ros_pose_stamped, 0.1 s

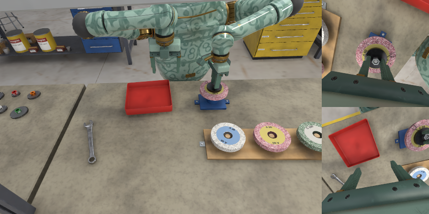R 381 -191 219, -1 0 -100, 29 96 0, 85. L 409 20 120, 1 0 -100, -100 6 -1, 28. Base. Camera 1036 -335 678, -70 12 -71, 22 97 -6
right_pose: {position: {x: 0.3814, y: -0.1913, z: 0.2193}, orientation: {x: -0.147, y: -0.989, z: 0.001, w: 0.004}}
right_gripper: {position: 0.0850}
left_pose: {position: {x: 0.4086, y: 0.0201, z: 0.1202}, orientation: {x: -0.684, y: 0.729, z: -0.003, w: 0.002}}
left_gripper: {position: 0.0281}
base: {forward: 0.0000, left: 0.0000, turn_left: 0.000}

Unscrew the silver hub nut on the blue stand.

left_pose: {position: {x: 0.4080, y: 0.0199, z: 0.1197}, orientation: {x: -0.484, y: 0.875, z: 0.000, w: 0.001}}
base: {forward: 0.0002, left: 0.0000, turn_left: 0.000}
